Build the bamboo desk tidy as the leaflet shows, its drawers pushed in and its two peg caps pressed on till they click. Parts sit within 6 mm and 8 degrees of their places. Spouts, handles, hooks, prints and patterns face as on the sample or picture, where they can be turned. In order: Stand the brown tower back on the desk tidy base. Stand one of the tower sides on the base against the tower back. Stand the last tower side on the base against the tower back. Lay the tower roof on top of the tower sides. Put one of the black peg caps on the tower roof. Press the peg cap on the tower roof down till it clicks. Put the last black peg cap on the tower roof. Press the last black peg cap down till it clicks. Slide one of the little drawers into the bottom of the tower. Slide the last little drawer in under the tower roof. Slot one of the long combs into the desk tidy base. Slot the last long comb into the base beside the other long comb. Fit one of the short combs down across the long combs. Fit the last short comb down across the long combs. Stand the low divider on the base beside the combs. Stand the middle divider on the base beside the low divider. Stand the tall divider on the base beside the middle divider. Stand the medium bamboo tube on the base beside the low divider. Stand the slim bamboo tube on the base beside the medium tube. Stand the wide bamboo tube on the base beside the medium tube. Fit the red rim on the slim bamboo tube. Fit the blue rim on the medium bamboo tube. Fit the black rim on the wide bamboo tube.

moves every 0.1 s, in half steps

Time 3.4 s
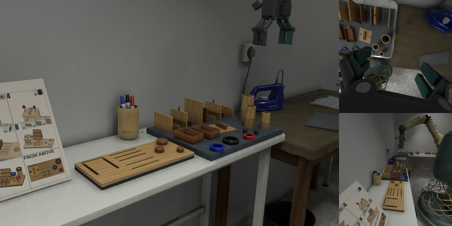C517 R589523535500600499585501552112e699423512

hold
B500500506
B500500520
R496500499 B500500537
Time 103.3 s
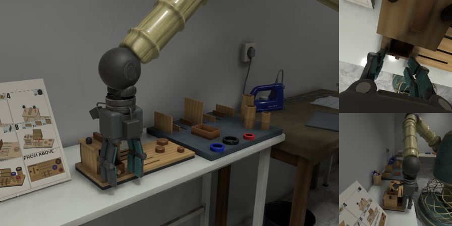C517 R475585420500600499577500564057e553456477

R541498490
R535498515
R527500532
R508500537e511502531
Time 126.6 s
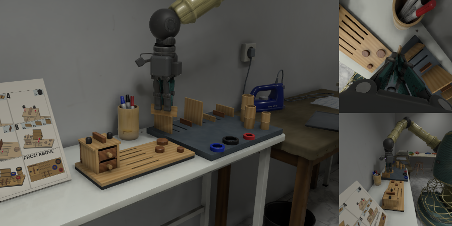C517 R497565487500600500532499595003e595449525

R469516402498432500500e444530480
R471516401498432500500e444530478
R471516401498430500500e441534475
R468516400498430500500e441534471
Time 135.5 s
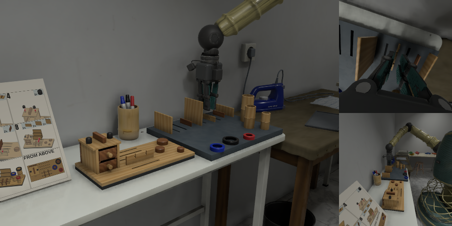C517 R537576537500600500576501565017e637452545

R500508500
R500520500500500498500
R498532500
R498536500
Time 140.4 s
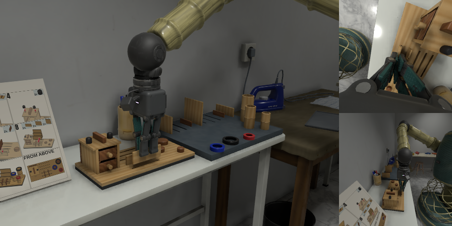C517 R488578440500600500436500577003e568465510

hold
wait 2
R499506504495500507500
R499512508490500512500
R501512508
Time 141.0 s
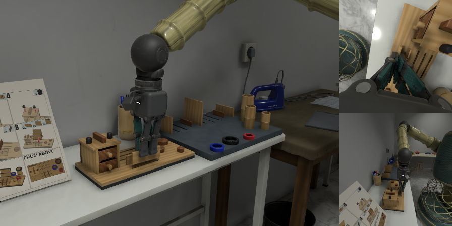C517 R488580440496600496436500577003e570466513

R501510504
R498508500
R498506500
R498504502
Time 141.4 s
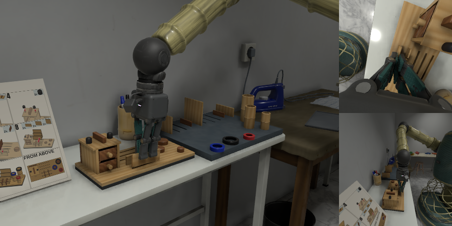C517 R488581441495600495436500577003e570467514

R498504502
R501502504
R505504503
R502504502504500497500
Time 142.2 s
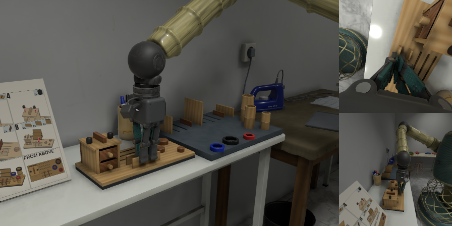C517 R488584441500600499436501577003e567467510

R500504500e496506501
R500504500
hold
hold
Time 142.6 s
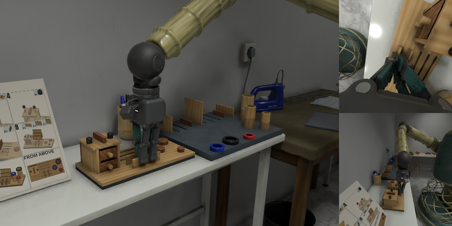C517 R488584441500600500436500577003e566468510

R500510500
R500516500
R500518500
R500520500
hold
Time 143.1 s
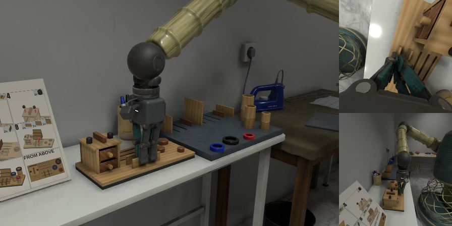C517 R488584441500600500436500577003e566468510

hold
R500514500
R500508500
R500506500
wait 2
R498506500500500500510
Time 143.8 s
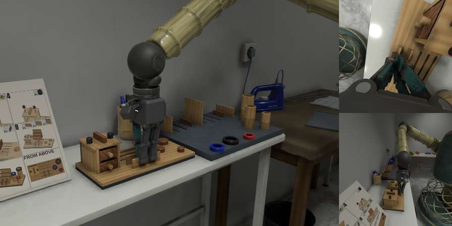C517 R488584441500600500436500577003e566468510

R498506500500500500506
hold
hold
hold
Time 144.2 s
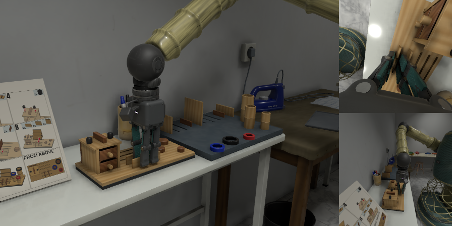C517 R487585441500600500436500577016e566468510

hold
hold
hold
hold
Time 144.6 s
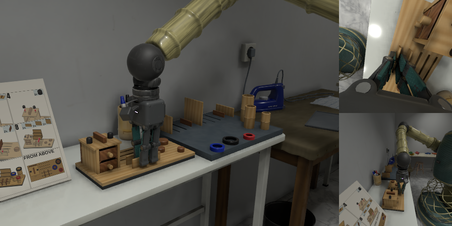C517 R487585441500600500436500577012e566468510

hold
hold
hold
hold
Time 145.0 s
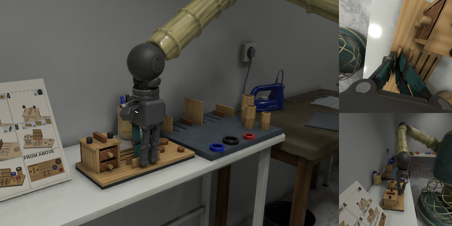C517 R487585441500600500436500577012e566468510

hold
hold
hold
hold
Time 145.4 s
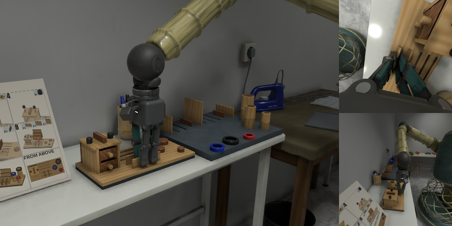C517 R487585441500600500436500577012e566468510

hold
hold
hold
hold
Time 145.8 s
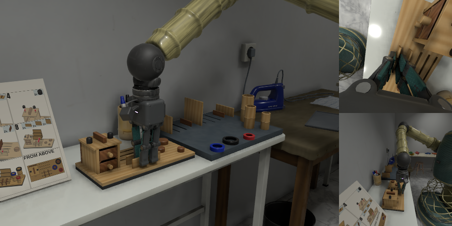C517 R487585441500600500436500577012e566468510

R502486500500500500505
R502472500
R500458500500502500500e513482504
R501452506500504500500e517480507
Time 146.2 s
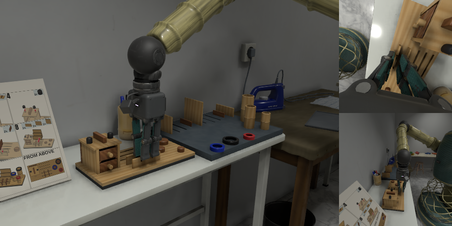C517 R488579441500600500437500577017e568465510

R508458529500514500500e529476516
R518466550500528500500e540472524
R526474575500542500500e552472535
R530482591500550500500e561472541
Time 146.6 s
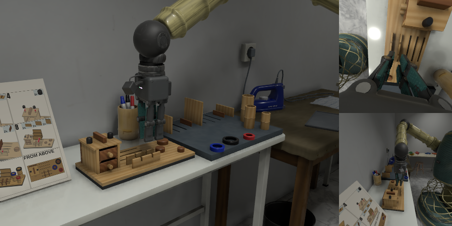C517 R491571451500600500453500588017e576459516

R533486598500552500500e563474541
R533486598500554498500e562474537
R533486598500554498500e562476533
R531486598500554500500e563478531
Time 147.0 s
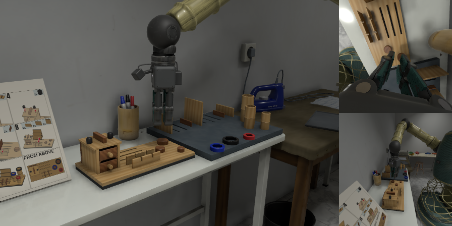C517 R498568473500600499491501600017e590454524

R532486600500554500500e563478529
R531484598502554500500e561480527
R533484598502554500500e558482523
R533486598502552500500e558482520
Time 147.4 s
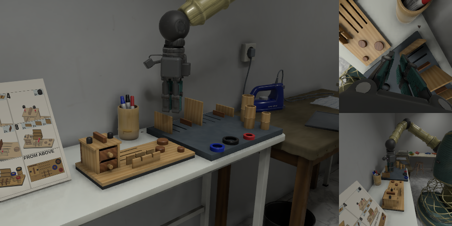C517 R505565494500600499532501595017e604450531

R531486598500552500500e555484518
R531486596500552500500e551486516
R529486587502548500500e545488513
R526488575502542500500
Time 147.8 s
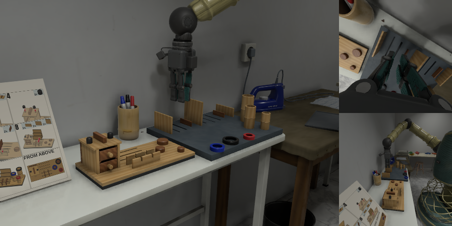C517 R512563515499600500565501576017e616447535

R518492552500530498500
R509496531500518498500
R504498514502508500500
hold
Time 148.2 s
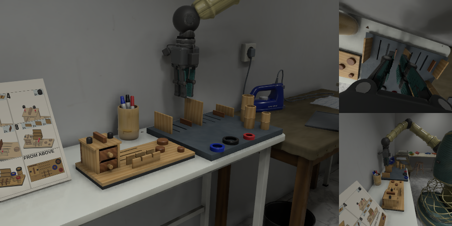C517 R515562523500600499576501565017e620446535

hold
hold
hold
hold
R498514500500500498500
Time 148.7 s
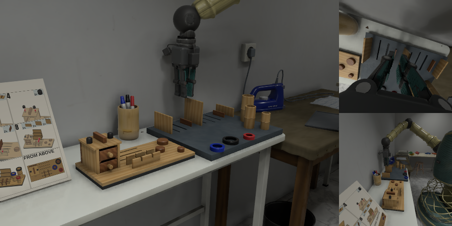C517 R515561523500600500576500565017e620445535

R498532500
R498558500500500498500e477530510
R500576500e474538514
R500582500e472538512
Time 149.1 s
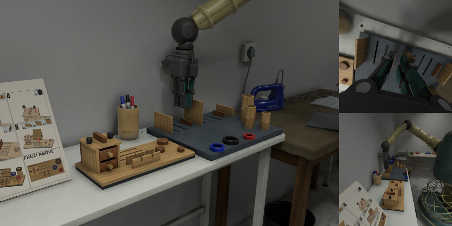C517 R515573523501600500576499565017e615451537

R500572500e473532508
R500550498
R500530500
R500512500
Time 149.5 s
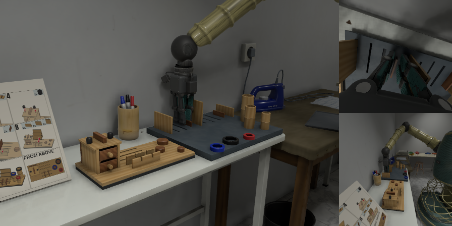C517 R515585523501600500576499565017e610456538

hold
hold
R500500500500500500483
hold
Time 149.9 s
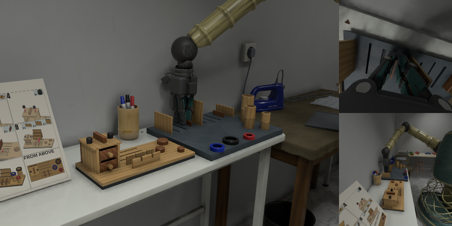C517 R515585523501600500576499565009e610456538

hold
hold
hold
hold
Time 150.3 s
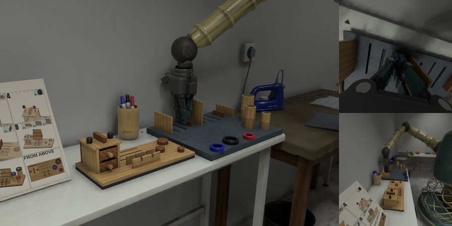C517 R515585523501600500576499565003e610456538

R500486498
R500470498
R500454498e518482497
R497446492e517480495
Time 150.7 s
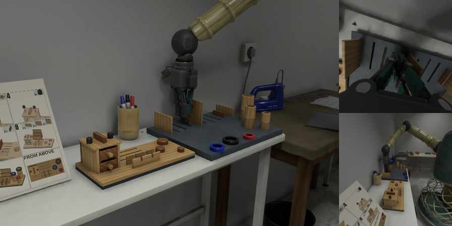C517 R514578523501600500576499565003e612454537

R487448470e502474484
R475452443e482470472
R464456423e466470463
R460464413e457474460
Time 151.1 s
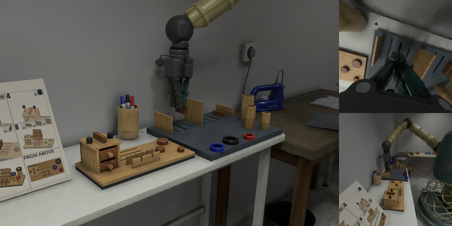C517 R510569512501600500576499565003e609447532

R460474407e453478457
R459482403e449482455
R459492401e444490454
R457500403e442494452
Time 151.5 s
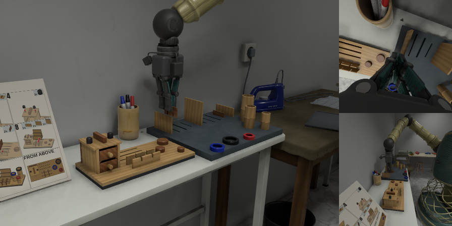C517 R500565489501600500576499565003e598443522

R457504403498502502500e440498451
R459506403e440500449
R459506403e439502447
R457508403e439506445
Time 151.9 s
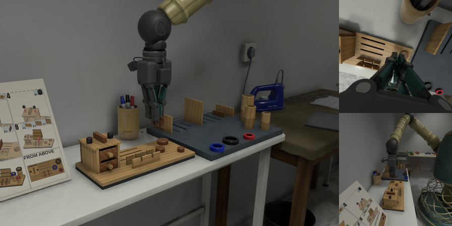C517 R490566468501600500577500564003e584443510

R457508403e439508443
R459510405e442508440
R463516415e447514445
R469526428e453520455
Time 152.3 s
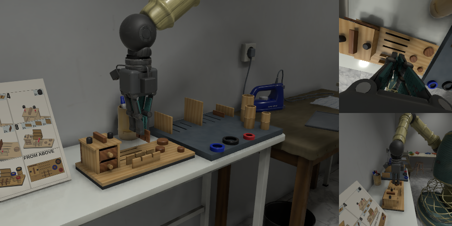C517 R482569449501600500577500564003e572445497

R481528454e465518471
R493526481e480514487
R497514496e493506497
Re498504500
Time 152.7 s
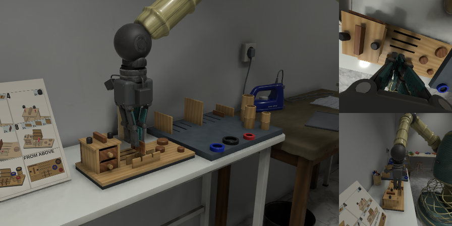C517 R480574444500600499577500564003e566448493

hold
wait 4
R502504500500502500500
R502510502
R500512502
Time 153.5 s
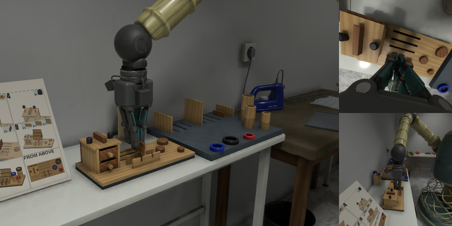C517 R480575445500600500577500563003e566448493

R498510500
R498506498
R497504496
R497502496
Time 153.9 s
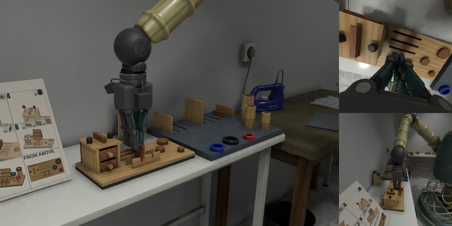C517 R479576445500600500577500563003e565449493

R497502496
R500504498
R502510500e497508505
R502512500
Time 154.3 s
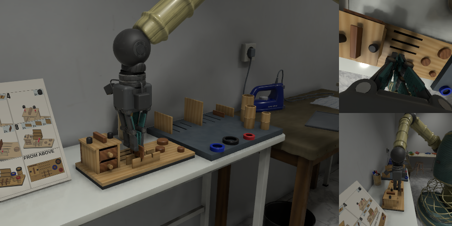C517 R479577444500600499577500563003e565450493

R502514500
R502508500
R502508500
hold
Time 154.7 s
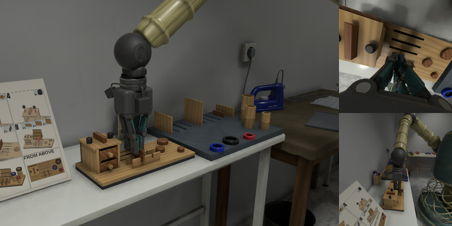C517 R480579444500600499577500563003e564451493

hold
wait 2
R502502498
R503502495
R505502493
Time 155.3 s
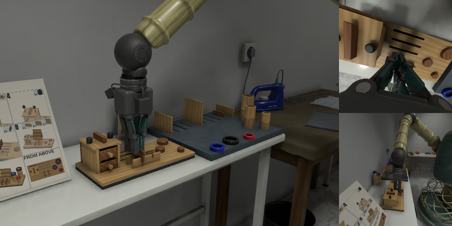C517 R480579444500600499577500563003e564451492

R505504493
hold
hold
R500506502
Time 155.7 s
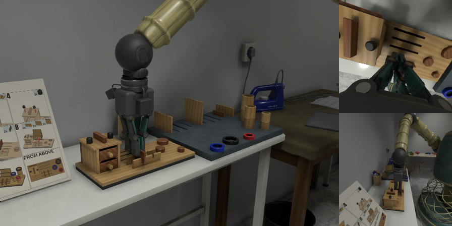C517 R480579443500600500577500563003e564450492

R498508502
R498510502
R500510502
hold
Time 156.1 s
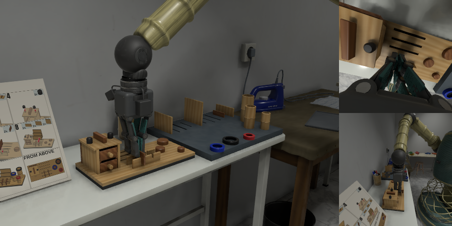C517 R480580444500600499577500563003e564451492

hold
R500520500
R500530500
R500532500e488518498
R500534502e488518500
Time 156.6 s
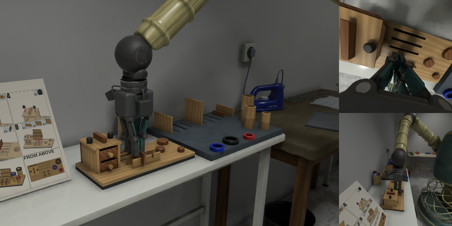C517 R480580444500600499577500563003e564452492

Re490516498
R500534502502500500500
R500526500
R500518500
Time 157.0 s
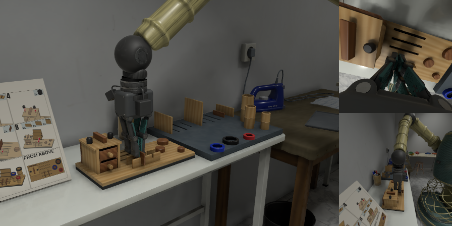C517 R480580444500600499577500563003e564452493

hold
hold
R500528502
R500540502
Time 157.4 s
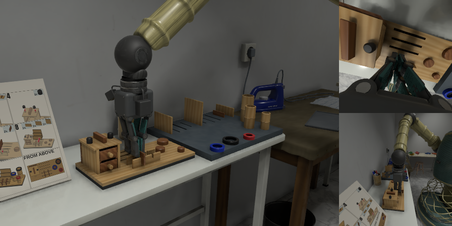C517 R480580444500600499577500563003e564452492

R500544502
R500546500
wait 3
R500552502
R500556502
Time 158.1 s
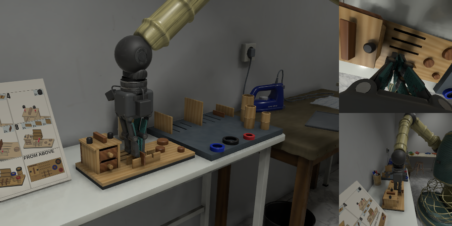C517 R480580444500600499577500563003e563452492

R500560502
R500564500e479528495
R496506501500500500500
hold
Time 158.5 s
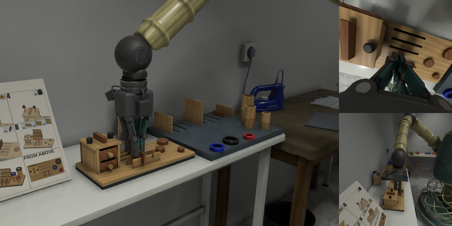C517 R480580444501600499577500563003e564452493

R496506501500500500500
hold
hold
R500502500
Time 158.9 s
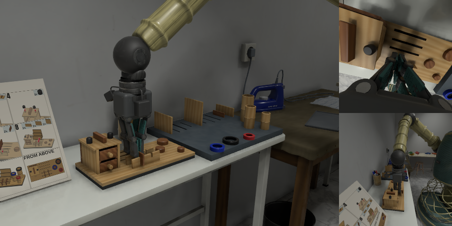C517 R479581444501600499577500563003e563452493

R500502500500500500510
R500502500500500500507
hold
hold
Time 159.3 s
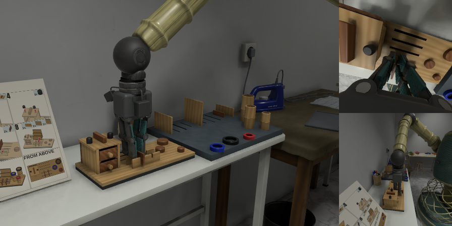C517 R479581444501600499577500563013e563452493

hold
hold
R500492500
R500482500
R500476500502500502500
